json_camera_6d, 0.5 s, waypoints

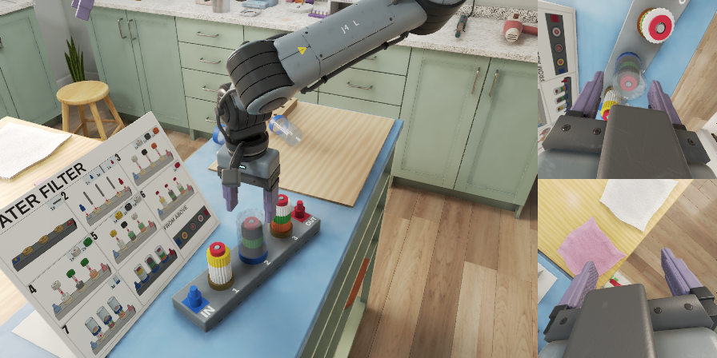R -467 -423 1097, -43 83 35, -42 -52 74, 94. L -32 51 790, 2 79 61, 91 24 -34, 66. Base. Camera 638, -1 -82 -58
{"right": {"position": [-0.467, -0.423, 1.097], "rotation": [-0.800, -0.169, -0.576, -0.422, -0.525, 0.739], "gripper": 0.094}, "left": {"position": [-0.032, 0.051, 0.790], "rotation": [0.413, -0.560, 0.718, 0.910, 0.237, -0.339], "gripper": 0.066}, "base": [0.000, 0.000, 0.000]}

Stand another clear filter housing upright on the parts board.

{"right": {"position": [-0.467, -0.423, 1.097], "rotation": [-0.800, -0.169, -0.576, -0.422, -0.525, 0.739], "gripper": 0.094}, "left": {"position": [-0.045, -0.019, 0.858], "rotation": [0.102, -0.747, 0.657, 0.994, 0.056, -0.090], "gripper": 0.066}, "base": [0.000, 0.000, 0.000]}
